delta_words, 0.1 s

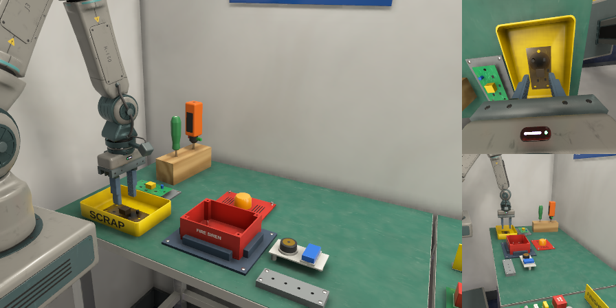R -251 432 827, 0 100 0, -50 0 -87, 40. Base. Camera 486, 1 35 94, 100 -4 0

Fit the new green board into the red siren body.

R right 3 up 32 away 27 ccw 1 B500500500
